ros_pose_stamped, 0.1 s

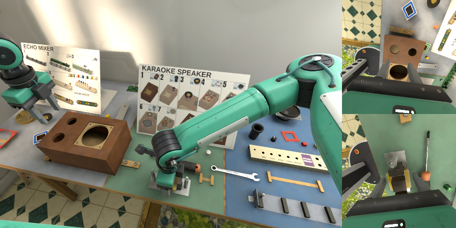R 342 20 34, 0 0 -100, 99 -15 0, 76. L 448 407 225, 1 0 -100, 99 -14 1, 50. Base. Camera 119 -8 600, 69 6 -73, 8 -100 -1
right_pose: {position: {x: 0.3419, y: 0.0201, z: 0.0339}, orientation: {x: 0.758, y: 0.653, z: 0.001, w: 0.002}}
right_gripper: {position: 0.0765}
left_pose: {position: {x: 0.4484, y: 0.4066, z: 0.2254}, orientation: {x: 0.755, y: 0.656, z: 0.002, w: 0.002}}
left_gripper: {position: 0.0498}
base: {forward: 0.0000, left: 0.0000, turn_left: 0.000}

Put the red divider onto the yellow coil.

right_pose: {position: {x: 0.3418, y: 0.0202, z: 0.0352}, orientation: {x: 0.757, y: 0.653, z: 0.001, w: 0.003}}
left_pose: {position: {x: 0.4482, y: 0.4065, z: 0.2256}, orientation: {x: 0.755, y: 0.656, z: 0.002, w: 0.002}}
base: {forward: -0.0002, left: -0.0001, turn_left: 0.000}
